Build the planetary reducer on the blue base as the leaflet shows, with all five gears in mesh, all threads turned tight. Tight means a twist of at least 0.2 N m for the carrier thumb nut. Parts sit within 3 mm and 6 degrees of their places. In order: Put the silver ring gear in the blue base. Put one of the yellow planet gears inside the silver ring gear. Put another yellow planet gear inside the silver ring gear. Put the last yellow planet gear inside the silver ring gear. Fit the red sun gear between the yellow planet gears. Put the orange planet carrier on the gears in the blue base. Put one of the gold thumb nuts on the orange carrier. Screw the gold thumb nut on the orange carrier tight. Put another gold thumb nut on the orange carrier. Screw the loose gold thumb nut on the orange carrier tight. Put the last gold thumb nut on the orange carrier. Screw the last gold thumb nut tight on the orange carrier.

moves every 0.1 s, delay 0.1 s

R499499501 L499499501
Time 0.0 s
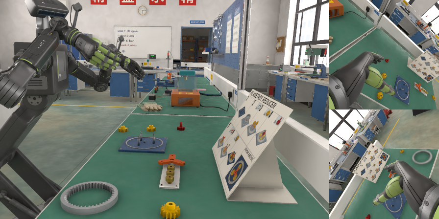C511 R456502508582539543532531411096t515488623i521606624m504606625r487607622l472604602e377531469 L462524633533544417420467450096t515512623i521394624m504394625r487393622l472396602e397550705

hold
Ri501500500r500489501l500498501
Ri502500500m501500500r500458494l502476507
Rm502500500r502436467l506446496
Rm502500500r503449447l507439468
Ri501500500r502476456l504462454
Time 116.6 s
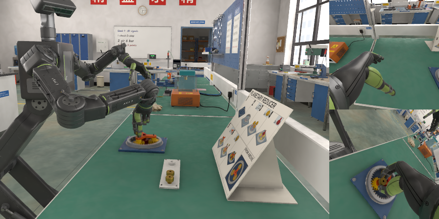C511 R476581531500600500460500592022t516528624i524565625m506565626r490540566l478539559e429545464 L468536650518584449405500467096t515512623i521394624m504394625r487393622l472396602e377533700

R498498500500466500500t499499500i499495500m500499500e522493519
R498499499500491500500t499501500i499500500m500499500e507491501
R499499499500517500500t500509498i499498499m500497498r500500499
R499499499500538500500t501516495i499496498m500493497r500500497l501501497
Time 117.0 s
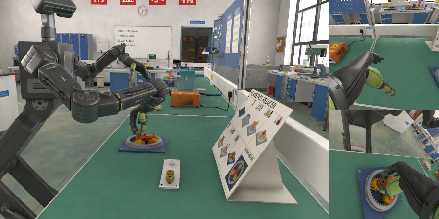C511 R476581532499600500433499574021t515527625i524564626m506564626r490540566l478539559e438543472 L468536650518584448405500467096t515512623i521394624m504394625r487393622l472396602e377533700

R499500499500551500500i499494498
R500499499500556500500t503516495i499494498m500492497r500500497
R500499499500556500500t503518494i499492498m499490496r500500497l501501498
R499499500500554499500t503519494l501500498e469497478
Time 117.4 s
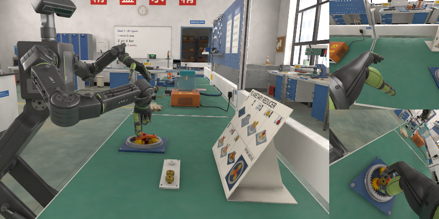C511 R476581531499600500500500600019t515530624i523563625m507564625r490540563l479540556e426542460 L467535650518584449405500467096t515512623i521394624m504394625r487393622l472396602e377533700

R499498500500552499500r500500497l500500498e473511491
R500498500501551500500l500500498e478524502
R500499500501551500500r500501497l500500498
R500499499500552499500
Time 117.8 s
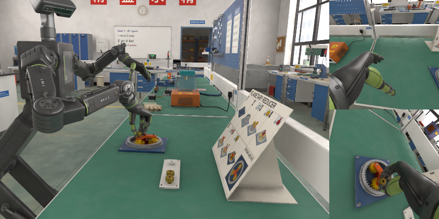C511 R476581531499600500570501571018t515530624i524563625m506563625r490540559l479540554e415546455 L467536650518584449405500467096t515512623i521394624m504394625r487393622l472396602e377533700

R500499499499555499500r500501498l500501498
R500498499500554500500t501512497i499494499m500494498
R501498499500544500500t500503500i500499500m500499500r500500501l500500501
R501498499499531500500t500498500i500501500m500502500
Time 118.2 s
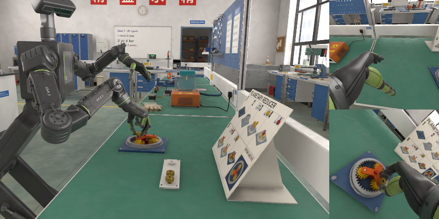C511 R476581531499600501600501502018t515529624i524563626m505563625r490541557l478541552e416558465 L467536650518584448405500467096t515512623i521394624m504394625r487393622l472396602e377533700

R500499499499516500500t500497500i500504500m500504500
Rt501497500i500505500m500505500
R499499499t501498500
hold
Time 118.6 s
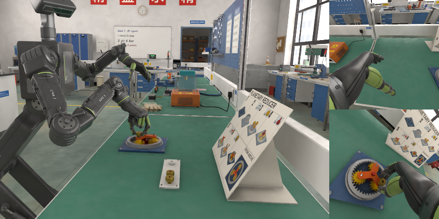C511 R477581531500600500598500481027t515525625i524568626m505568625r490541559l478540553e420563473 L467536650518584449405500467096t515512623i521394624m504394625r487393622l472396602e377533700

R499499500500496500500m500501500r500499502l500500501
R499499500500486500500i500501500r500498503l500500503
R499499499500473500500m501501500r500498503
R499499499500457500500r500500502l500500503
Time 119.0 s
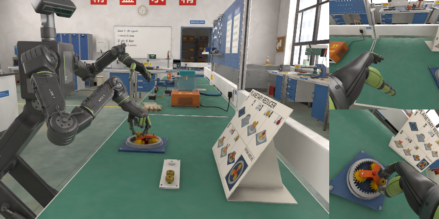C511 R476581532499600500600501496029t515525624i524569626m505569625r490540561l478540555e419562471 L467536650518584448405500467096t515512623i521394624m504394625r487393622l472396602e377533700

R499500499500448500500r500500502
R499499499501447499500r500500502l500500502
R499498499502449499500r500500502
R499498499501450500500r500500502
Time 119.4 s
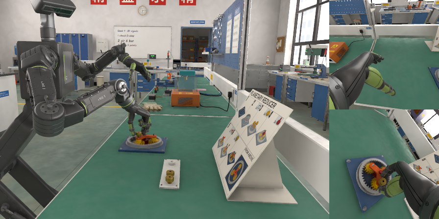C511 R476581531499600499577501564029t515525624i524569626m506569625r490539564l478540558e414550457 L467535650518584449405500467096t515512623i521394624m504394625r487393622l472396602e377533700

R500499500501451500500r500501502l501499502
R500499500501450500500l501499501
R500499500500447500500
R499499500500444499500t500505500i500494500m500495500
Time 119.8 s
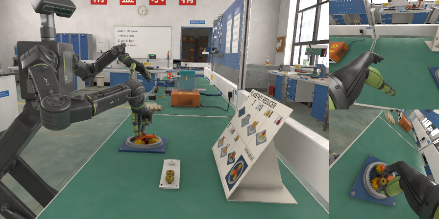C511 R476581531499600500512501599030t515525624i524569626m506569625r490540566l479539560e420545457 L467536650518584449405500467096t515512623i521394624m504394625r487393622l472396602e377533700

R499499500501442499500
R499499500501448500500t499505500i500494500m500495500
R499499500500460500500t499505500i500494500m500494500
Rt499501499i499498499m500499499
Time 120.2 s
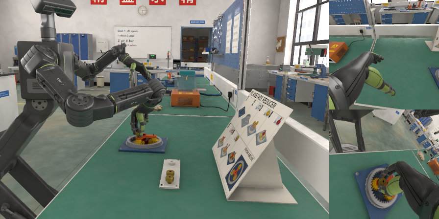C511 R476581532499600501438499578021t516528625i524564626m506565626r490540566l479539559e435545469 L468536650518584449405500467096t515512623i521394624m504394625r487393622l472396602e377533700

R498499499499507500500t500509497i499496498m500496498r500500499l500500499
R499499499499530500500t501517494i498493497m499494496r500500497l500500497
R499499499500547500500t503522493i498491497m499491496
R499499499500555499500r500500497
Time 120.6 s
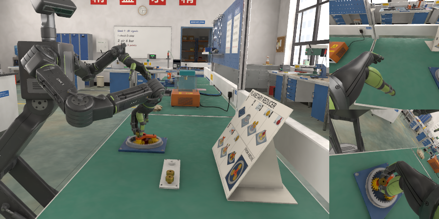C511 R476581532499600499454500589019t514529624i524562625m506563625r490540564l479539558e434545469 L468536650518584448405500467096t515512623i521394624m504394625r487393622l472396602e377533700

R500498499500557499500t503520494r500500497l501501498
R500498499501556500500t503519494i499490497l501501498
R500498500501553500500r500500497l501501498e472507487
R500498500500551499500r500500497l500500498e478517499
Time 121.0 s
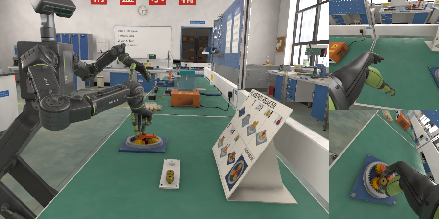C511 R476582531499600500535501594018t515530624i524563625m506563625r491540561l479540555e420545456 L467535650518584448405500467096t515512623i521394624m504394625r487393622l472396602e377533700

R500498500500551499500
R500498500501552500500r499501498l500500498
R500498500501555500500
R501498499500555500500t502514496i498492498m500494498r500501499
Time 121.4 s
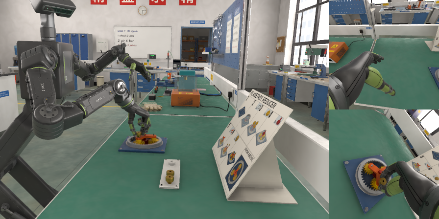C511 R476582531499600501591501542018t515530624i524563625m506563625r490540558l479540553e413553458 L467535650518584449405500467096t515512623i521394624m504394625r487393622l472396602e377533700

R501498499499546500500t501505499i499497499m500498499r501500500
R501498499499532500500t500499500i500501500m500501500r501499501l500500501
R500498499499506500500t500497500i500504500m500504500r500499501
R500499499499481500500t500497500i500505500m500505500
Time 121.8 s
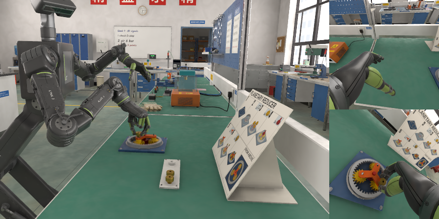C511 R476581532500600501599500486021t514527624i524563625m506564625r491540558l479540553e418564472 L467536650518584448405500467096t515512623i521394624m504394625r487393622l472396602e377533700

R499500499500461500500
R498500499500449500500
R498499499500446500500
R499499499500448500500i500501500r500500503l500500502
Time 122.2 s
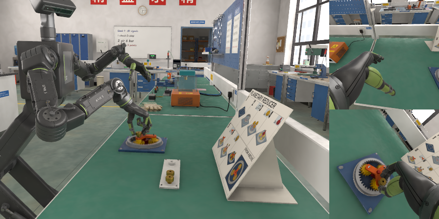C511 R476581531500600499589501545028t514525624i524568625m506568625r491540559l478540553e414555461 L467535650518584449405500467096t515512623i521394624m504394625r487393622l472396602e377533700

R500499499501450500500r500500504
R500499500501450500500t500499500m501501500r500499503l501498503
R500499500501448500500r500500502l501498503
R499500500501445500500r500500502l501499503
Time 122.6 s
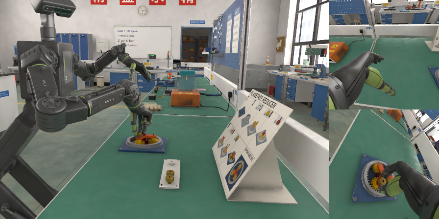C511 R476581531500600499534501594029t514525624i524569625m506569625r491539562l479539556e417546456 L467536650518584449405500467096t515512623i521394624m504394625r487393622l472396602e377533700

R499499500501443500500t501506500i499495500m500496500r499501504l500500503
R499499500500443500500t501506500
R499499500500448500500i500495500m500496500
R499499500500459500500t500499500i500495500m500496500
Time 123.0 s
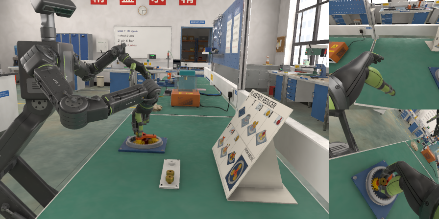C511 R476581531500600500453499588022t515528625i523565625m506566625r490540566l479539559e431546466 L468536650518584449405500467096t515512623i521394624m504394625r487393622l472396602e377533700

R499499500500478499500t499500500i500499500m500496501e516491510
R499499499499504499500i500501500m500498501
R499499498499528500500t500510498i499497499m500499499r500500499
R499500498500545500500t502517496i499492498m500495497r500500497l500500498
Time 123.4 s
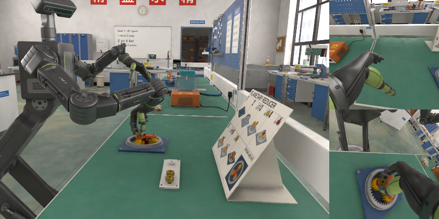C511 R476581532500600500439500579022t515527625i524564626m506564626r490540566l479539559e437544471 L467536650518584448405500467096t515512623i521394624m504394625r487393622l472396602e377533700

R499500499500554500500t503521494i498489497m499492496l501500497
R499499499500557500500t504520493m499491496r500500497
R499499500501556500500r500500497l501501497
R500499500501553500500i498489496r500500497e470509488
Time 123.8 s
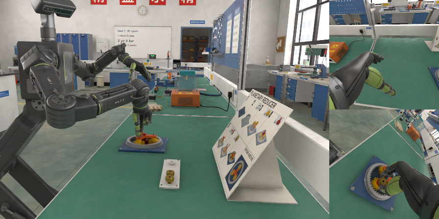C511 R476581531499600499514501599018t514531624i524563626m506564625r490540563l479539557e424544458 L467535650518584449405500467096t515512623i521394624m504394625r487393622l472396602e377533700

R500499500501551499500r500500497l500500498e475524501
R500499500500552499500r500501497l500500498
R500499500500553500500e494525515
R500499499500554500500r500501497l500501498
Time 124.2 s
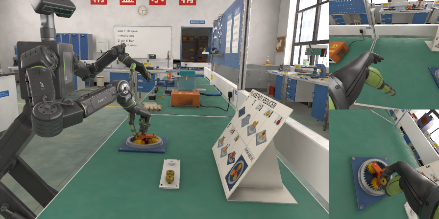C511 R476582531499600500579501561018t515530624i523563625m506563625r490540559l479539554e414550456 L467536650518584448405500467096t515512623i521394624m504394625r487393622l472396602e377533700

R501499499500555500500t503515495i499491497m500493497
R501498499500547500500t501506499i500497499m500497499r500499500l501500500
R501498499500535500500t500499500i500501500m500501500r500500502l500499501
R500498499499519500500t500498500i500503500m500504500
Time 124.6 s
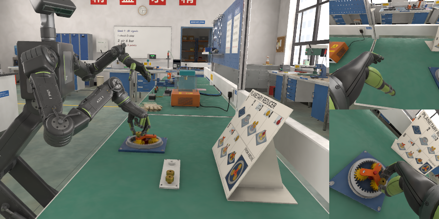C511 R476581532500600501600500492019t515529624i524563625m506563625r490540558l479540553e416563470 L467536650518584448405500467096t515512623i521394624m504394625r487393622l472396602e377533700

R500499499499507500500t500497499i499505500m500505500r500500501
hold
Rt500498500
R499499499500498500500i500501500
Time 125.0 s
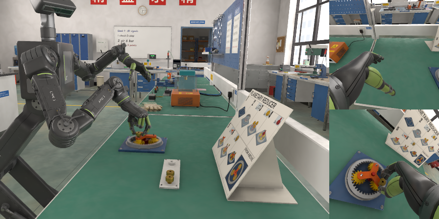C511 R477581531500600500598500481027t515525624i523568625m506568625r490540559l478539553e418565475 L467536650518584449405500467096t515512623i521394624m504394625r487393622l472396602e377533700

R499499499500489500500r500500502l501500502
R499499499500477500500m500501500l501500503
R499500500500462500500i501501500
R498500500500450500500r500500502
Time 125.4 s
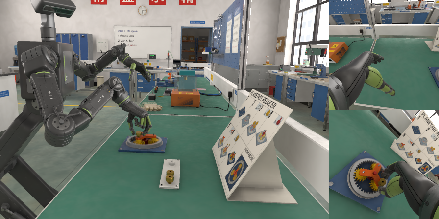C511 R477581532499600500600501505029t515524624i523568625m506569625r490540561l479539555e417563470 L467536650518584448405500467096t515512623i521394624m504394625r487393622l472396602e377533700

R498499499500446500500r500500502l500500502
R499498499501446500500r500500502
R500499499501448500500r500500502l500500502
R500499499501450499500m501500500r500500502l500500502
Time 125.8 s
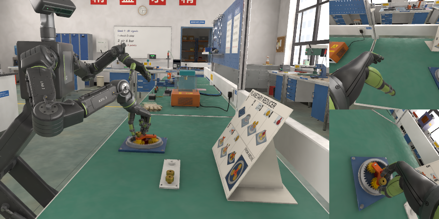C511 R476582531499600499566501575030t515524624i524569625m506569625r490540563l479539558e414550457 L467535650518584449405500467096t515512623i521394624m504394625r487393622l472396602e377533700

R500499500501449500500r500500502
R500499500501446500500
R499499500501444500500t500505500i500495500m500496500
R498499500500444500500
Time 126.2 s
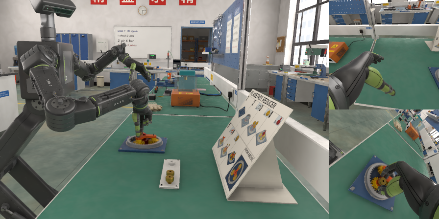C511 R476582531500600500494500600030t515524624i524569625m507569625r490540565l478539559e423547460 L467536650518584449405500467096t515512623i521394624m504394625r487393622l472396602e377533700

R499499501500450499500i500495500m500496500
R499499500500461499500t500504500i500495500m500496500
R498499499500481500500t500499500i500495500m500501500
R499499499500507500500t500504499i499498500m500499500
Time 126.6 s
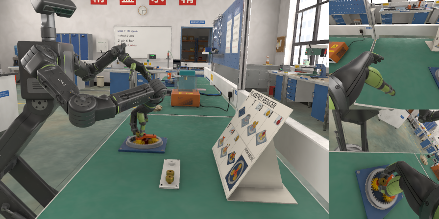C511 R476581532500600501434499575021t515528625i524563626m506564625r490540566l478539559e437546472 L468536650518584448405500467096t515512623i521394624m504394625r487393622l472396602e377533700

R499499499500529500500t501512496i499496498m500496498r500500498l500500498
R499499499500545500500t502519494i498494497m499492497r500500497l501500497
R500499499500554500500t502514496i499495498m499495498
R500498500500556500500t502514496i499493498m500494498r500500497l501501497
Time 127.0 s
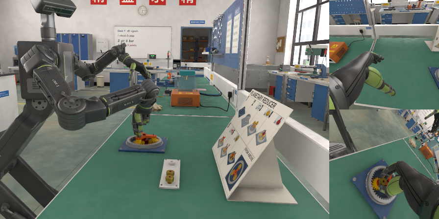C511 R476582531500600500478500597018t514530624i524563625m506564625r490540563l479539557e429547465 L467535650518584449405500467096t515512623i521394624m504394625r487393622l472396602e377533700

R500498500501554500500t502515495i498492497m500493497r500500497
R500498500501552500500t502517495i498490497m500492497l500500498e474502486
R500498500500550500500r500500497l500500498
R500498500500550500500l500500498
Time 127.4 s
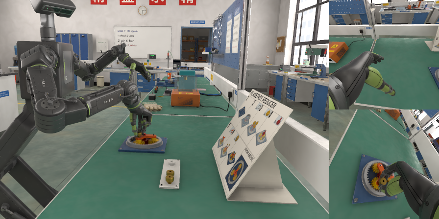C511 R476582531499600500554501584018t515531624i524563625m506564625r491540560l479540554e416547456 L467535650518584449405500467096t515512623i521394624m504394625r487393622l472396602e377533700

R500498500500551500500r500501497l500501498
R501498499500554499500e505531527
R501498499500554499500t502513496i499493498m500494498
R501498498500546500500t501505499i500498499m500498499r500500501
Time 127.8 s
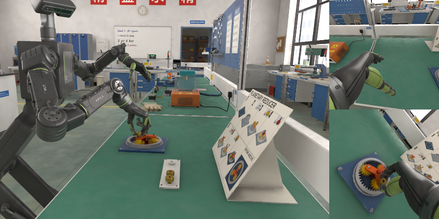C511 R476582532500600500597500522018t515530624i524563625m506564625r491541557l479541552e414555461 L467535650518584449405500467096t515512623i521394624m504394625r487393622l472396602e377533700

R501498498500531500500t500499500i500501500m500501500r500499501l500499501
R501498498499506500500t500497500i500504500m500504500
R500499499499482500500t500497499i500505500m500505500
R499500499500462500500m500503500
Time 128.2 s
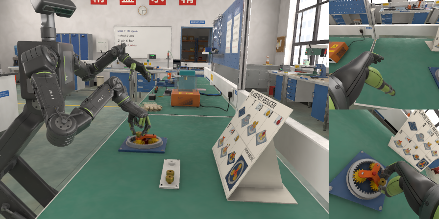C511 R477581532500600500600500499026t515526624i524566625m506567625r491540558l478540553e417562469 L467536650518584448405500467096t515512623i521394624m504394625r487393622l472396602e377533700

R498500499500450500500
R498499499500447500500
R499499500501448500500t500500501r500500502l500500502e500467476
R500499500501450500500t500499501m500501500r499501505
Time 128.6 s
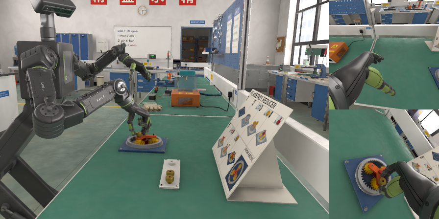C511 R476581531500600499580501560028t515525623i524568625m506568625r491540558l478540553e414552458 L467535650518584449405500467096t515512623i521394624m504394625r487393622l472396602e377533700

R500499499501451500500m500501501l500501504
R499499499501450500500i499501500r500500504l500500503
R499499500501447500500r500500502l500500503
R499499500500444500500t501505500i500496500m500495500r500500503l501499503
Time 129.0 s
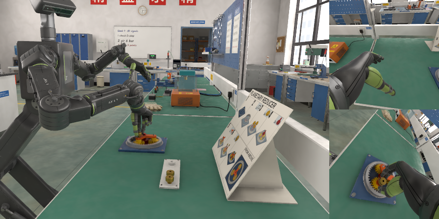C511 R476581531499600500517500598029t514525624i524569625m506569625r490540564l478540557e419545456 L467536650518584449405500467096t515512623i521394624m504394625r487393622l472396602e377533700

R499499500500443499500i500496500r500500502
R499499500501448499500m500494499
R499499500500460500500t500504500i500496500m500494500
R499499500500479500500t499499500m500499500
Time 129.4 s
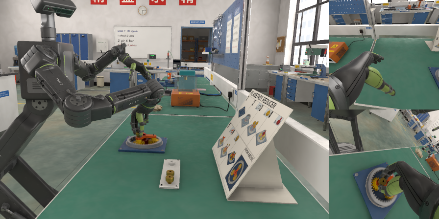C511 R476581531500600501442499582022t516528624i524565625m506565625r490540566l479539560e434545468 L468536650518584449405500467096t515512623i521394624m504394625r487393622l472396602e377533700

R499499499500505500500i500496501m500501500
R499500499499527500500t500504499i500499500m500497499
R499500498499544500500t501513497i499497499m500493498r500500498l500500498
R499500498500554500500t502518495i499494497m499490496r500500497
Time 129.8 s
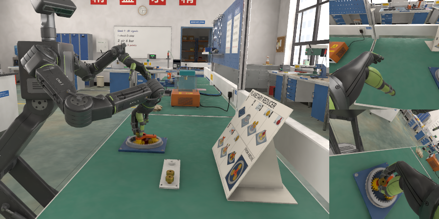C511 R476581532500600500456500590021t515527624i524563626m506564626r490540566l479539560e434545469 L467536650518584448405500467096t515512623i521394624m504394625r487393622l472396602e377533700

R500499499501557500500t502518495i499492497l501500497
R500499500501555499500t502518494i498491497m499489495r500500497l501501497
R500498500500552499500t502519494i498491497r500500497e474501485
R500498500500550500500r500500497l500500498
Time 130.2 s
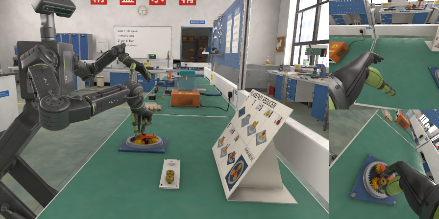C511 R476582531500600500536501593018t515530624i524563625m506563625r490540562l479540556e419545456 L467535650518584449405500467096t515512623i521394624m504394625r487393622l472396602e377533700

R500498499501549500500m500489496r500500497l500500498
R500498499501550500500
R500499499500552500500r500501497l500501498e504530523
R501499499500554500500t502516495i499492497m500490496r500500498
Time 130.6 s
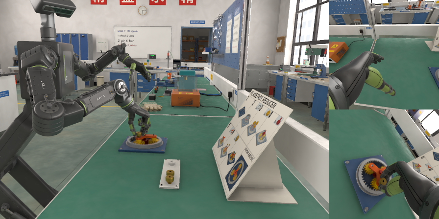C511 R476582531499600500590501545018t515530624i524563625m506563625r490540559l479540554e414549456 L467536650518584449405500467096t515512623i521394624m504394625r487393622l472396602e377533700

R501498499500547499500t501507498i499497499m500496498r500500499
R501498498500535499500t500499500i500501500m500501500r500499502l500499501
R500498498499520500500t500498500i500503500m500503500r500500502
R500499499499508500500t500496500i500505500m500505500
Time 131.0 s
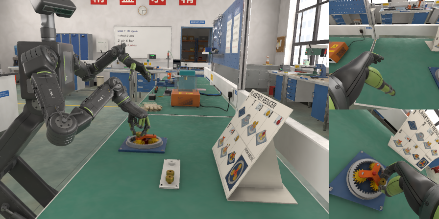C511 R476582531500600501599500484021t515527624i524564625m506564625r491540559l479540553e418562470 L467536650518584448405500467096t515512623i521394624m504394625r487393622l472396602e377533700

hold
hold
Rm500502500r500500501l500500501
Ri500501500r500500503l500500502
Rr500500504
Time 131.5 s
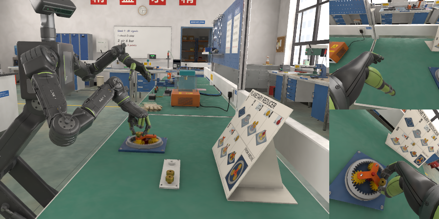C511 R477582531500600500598500481029t515524624i524568625m506569625r491540560l478539554e420563473 L467536650518584449405500467096t515512623i521394624m504394625r487393622l472396602e377533700

Rr500500504l500500502
hold
Rr500500502l500500502
hold
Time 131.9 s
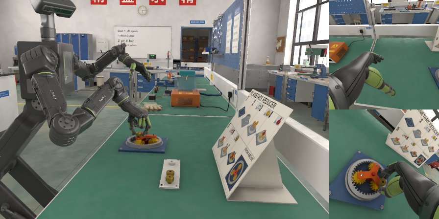C511 R477582531500600500598500481030t515524624i524569625m506569625r491540565l478539557e420563473 L467536650518584448405500467096t515512623i521394624m504394625r487393622l472396602e377533700

Rl501500502
R499500499500495500500l501500502
R499499499500484500500
R499499500500471500500
R499499500500457500500
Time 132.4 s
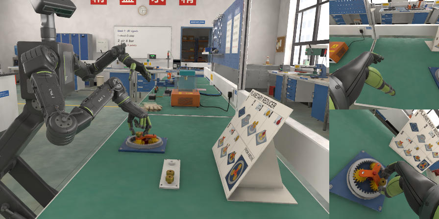C511 R477582532500600500600500498030t515524624i524569625m506569625r491540566l479539559e419562470 L467536650518584448405500467096t515512623i521394624m504394625r487393622l472396602e377533700

R498499499501448500500
R499499499501448500500
R500498499501451499500e502469481
R500498500501452499500
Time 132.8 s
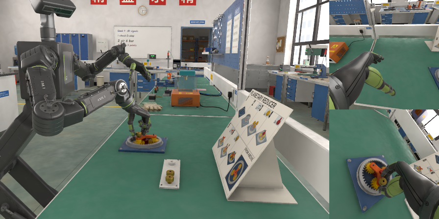C511 R476582531499600499576501565030t515524624i524569625m506569625r491540566l479539559e414549456 L467535650518584449405500467096t515512623i521394624m504394625r487393622l472396602e377533700

R500498499501452500500
R500499499500451500500
R500499500500447500500
R499500501501443500500t500505500i500496500m500495500
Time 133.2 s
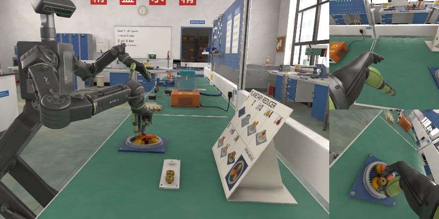C511 R476582531500600499513501599030t515524624i524569625m506569625r491540566l479539559e420543456 L467536650518584449405500467096t515512623i521394624m504394625r487393622l472396602e377533700

R498499501501442500500
R498499500500448499500m500495500
R499499500500460499500t500499500i500496500m500495500
Rt500499500m500495500
